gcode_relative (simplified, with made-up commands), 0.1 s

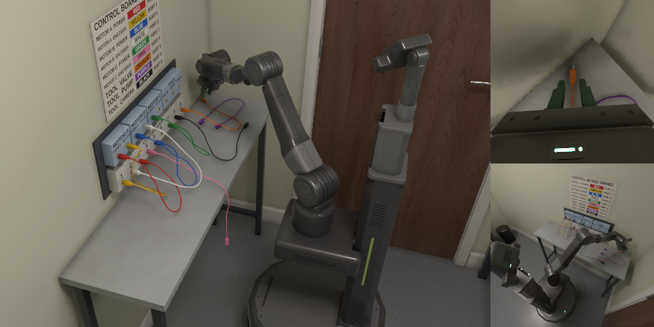R 634 -477 55, 38 -29 -88, -61 -79 0, 25. Base. Camera -84 1382 1177, 22 -77 -60, -96 -29 1

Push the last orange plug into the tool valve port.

G91 G1 X4.2 Y-3.8 Z-10.9 A-0.7 B-0.6 C0.0 S25.0
